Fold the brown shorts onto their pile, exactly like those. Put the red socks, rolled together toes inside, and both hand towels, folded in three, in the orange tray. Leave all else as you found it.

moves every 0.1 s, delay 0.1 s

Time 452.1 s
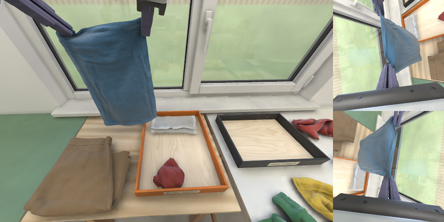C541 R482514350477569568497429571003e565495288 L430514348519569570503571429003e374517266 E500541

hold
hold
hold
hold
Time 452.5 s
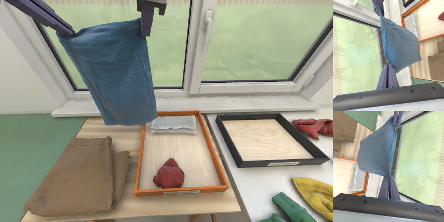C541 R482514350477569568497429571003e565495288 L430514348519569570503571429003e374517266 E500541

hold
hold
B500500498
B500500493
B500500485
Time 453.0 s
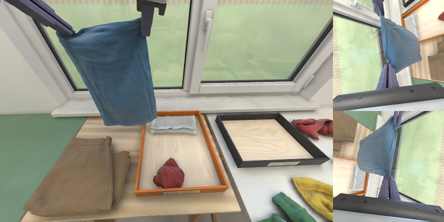C541 R482514350477569568497429571003e565495288 L430514348519569570503571429003e374517266 E500541

B500500476
R502500500500500501500 L500500501 B500500468
B500500461
B500500454
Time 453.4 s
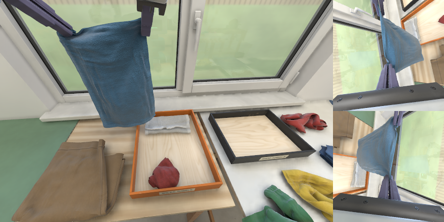C541 R482515350477569568497429571003e566495288 L430514348519569570503571429003e374517266 E500541

B500500448
L500501500 B500500442
B500500436
R502500500 B500500431
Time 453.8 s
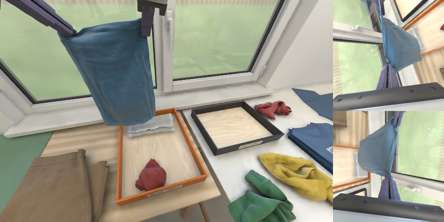C541 R482515350477569568497429571003e568495287 L430514348519569570503571429003e375517269 E500541

B500500428
B500500425
B500500422
L500501501 B500500420
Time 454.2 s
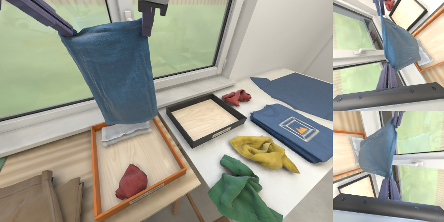C541 R482515351477569568497429571003e568495286 L430514348519569570504571429003e376517270 E500541

B500500419
B500500419
B500500420
L499500499 B500500422
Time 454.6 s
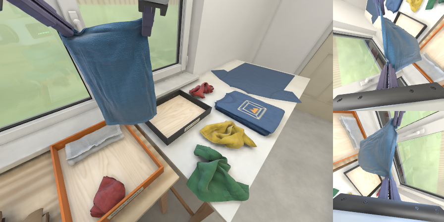C541 R482515351476569568497429571003e568495286 L430514348518569570504571429003e376517270 E500541

B500500424
B500500427
B500500431
B500500436
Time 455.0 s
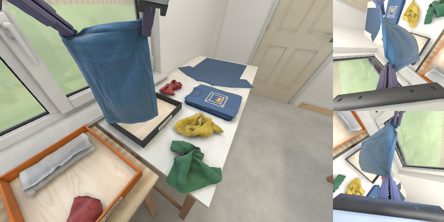C541 R482515351476569568497429571003e568496287 L430514348518569570504571429003e375517269 E500541

B500500441
B500500447
B500500453
L498501500 B500500460
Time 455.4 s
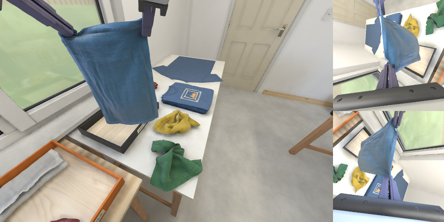C541 R482515350476569568497429571003e567496287 L430514348518569570504571429003e375517268 E500541

R499499499 B500500468
L498501499 B500500476
B500500483
R499500500 L498500499 B500500491
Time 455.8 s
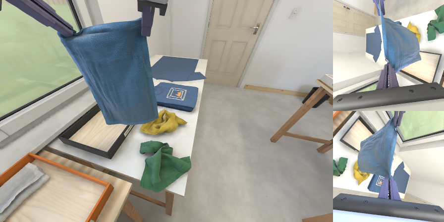C541 R482514350476569568497429571003e566495288 L430514348518569570503571429003e374517266 E500541

B498500498
B491500500
B482500500
B472500500
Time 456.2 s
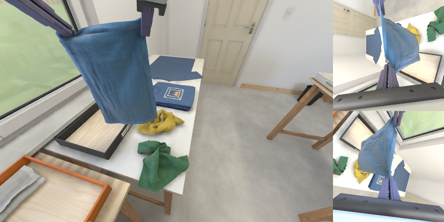C542 R482515350477569568497430571003e566495287 L430514348518569570504571429003e374517264 E500541

B463500500
B455500500
B449500500
B443500500
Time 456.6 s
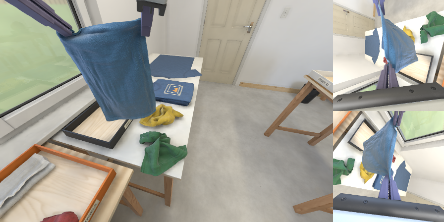C541 R482515350476569568497429571003e566495285 L430514348518569570504571429003e374517262 E500541

R501499499 B438500500
B435500500
B433500500
B433500500
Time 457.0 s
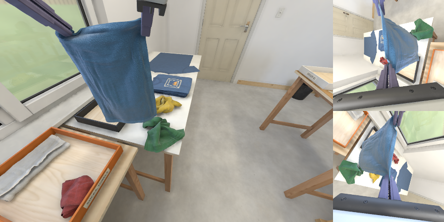C541 R482515350476569568497429571003e566495288 L430514348518569570504571429003e374517266 E500541

B434500500
B436500500
B439500500
B444500500
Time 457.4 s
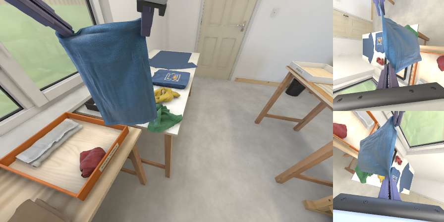C541 R482515350476569568497429571003e566495289 L430514348518569570504571429003e374517266 E500541

B450500500
B458500500
B466500500
B474500500
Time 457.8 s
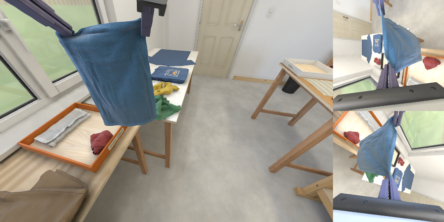C541 R482514350476569568497429571003e566495289 L430514348518569570504571430003e374518266 E500541

B483500500
B492500500
B499500502
B501500507
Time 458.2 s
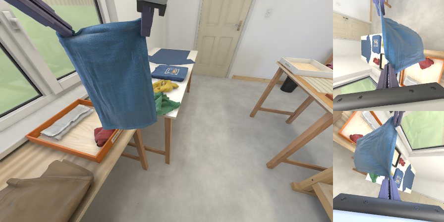C541 R482514350476569568497429571003e565495289 L430514348518569570504571430003e373517266 E500541

B500500513
B499500519
B500500525
R500500500 L499501500 B500500531
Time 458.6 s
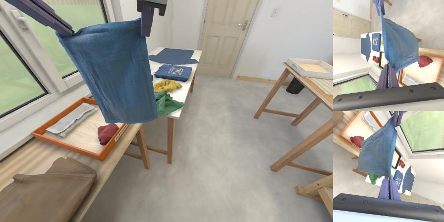C541 R482515350476569568497429571003e566495289 L430514348518569570504571429003e373517266 E500541

B500500536
L498501499 B499500541
R500499499 B500500546
B500500551
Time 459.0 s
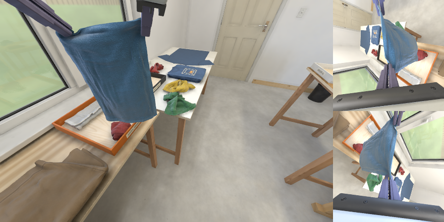C541 R482515350476569568498429571003e564495290 L430514348518569570503571429003e372518263 E500541

L499501501500499501500 B500500556
L499500500 B500500560
R499499499 B500500564
R500500500500499500500 B500500567
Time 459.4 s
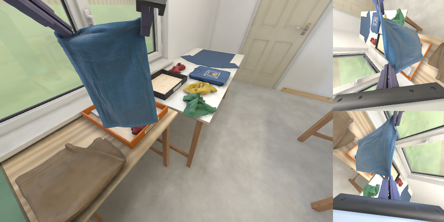C541 R482515350477569568498429571003e563495290 L429514348518569570503571430003e372517262 E500541

R500500500 B500500570
B500500574
B500500577
B500500579
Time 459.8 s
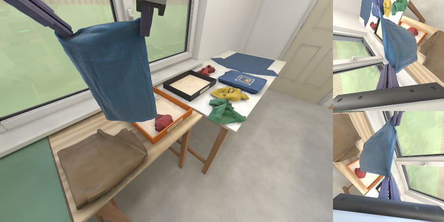C541 R481515350476569568497430571003e563495291 L429514348518569570503571430003e372517261 E500541

R500499499 L499500500 B500500580
B500500581
B500500583
B500500584
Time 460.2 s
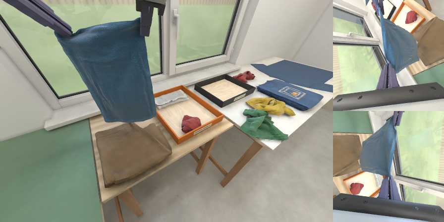C541 R481515350476569568497430571003e565495288 L429514348518569570503571430003e373517265 E500541

L499500499 B500500583
B500500583
B500500583
B500500581
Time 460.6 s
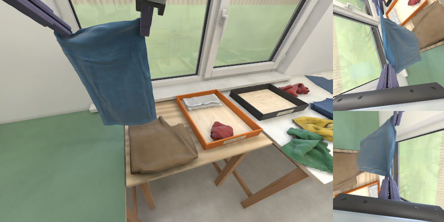C541 R481514350476569568497430571003e565495288 L429514348518569570503571430003e373518265 E500541

B500500580
B500500578
B500500576
B500500573
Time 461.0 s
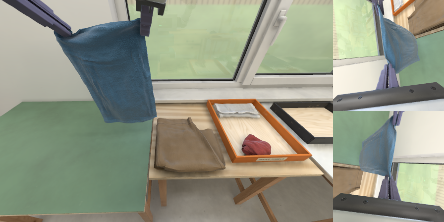C541 R481514350476569568497430571003e565495288 L429514348518569570503571430003e373518265 E500541

B500500570
B500500566
L500500501 B500500563
B500500559
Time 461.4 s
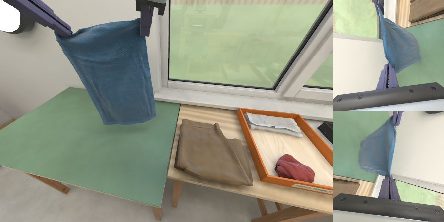C541 R481514350476569568497430571003e563495290 L429514348518569570503571430003e372517262 E500541

B500500554
R501500500 B500500549
L501500500 B500500545
B500500540
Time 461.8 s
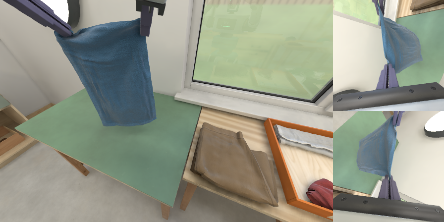C541 R481514350476569568497429571003e565495288 L429514348518569570503571430003e373517265 E500541

B500500534
R501500499 L500500500500500499500 B500500529
B500500523
B500500517
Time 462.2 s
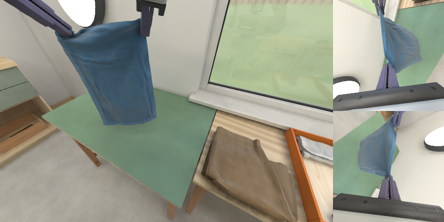C541 R482515350476569568497429571003e566495288 L430514348518569570503571430003e373518265 E500541

R502500500 L501500501 B500500512
hold
hold
L500500500 B500500500
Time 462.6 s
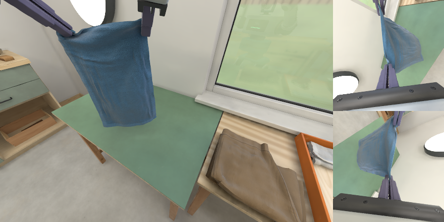C541 R482515350476569568497429571003e566496289 L430514348519569570503571430003e373518265 E500541

R500500500
hold
hold
hold
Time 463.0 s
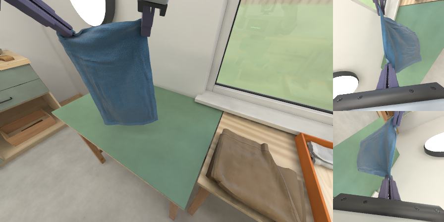C541 R482515350476569568497429571003e566496289 L430514348518569570503571430003e373518266 E500541

hold
hold
hold
hold
